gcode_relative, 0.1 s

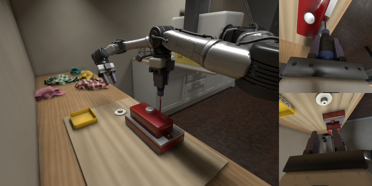R 456 -228 175, 0 67 -74, -100 0 0, 34. L 370 83 233, 0 0 -100, -97 -24 0, 29. Base. Camera 750 484 427, -52 -76 -40, -82 57 -3

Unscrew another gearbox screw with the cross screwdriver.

T2 G91 G1 X0.0 Y0.0 Z0.0 A0.0 B0.0 C0.0 S0.3
